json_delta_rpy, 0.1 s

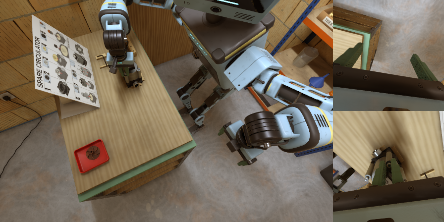R 515 -71 146, 0 -1 -100, 92 -40 0, 13. L 307 463 231, 0 0 -100, 0 100 0, 110. Base. Camera 589 470 838, -21 -36 -91, -89 46 3

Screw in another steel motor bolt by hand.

{"right": {"position": {"x": -0.8, "y": -0.1, "z": 0.3}, "rotation": {"roll": 0.1, "pitch": 0.2, "yaw": 12.7}}}
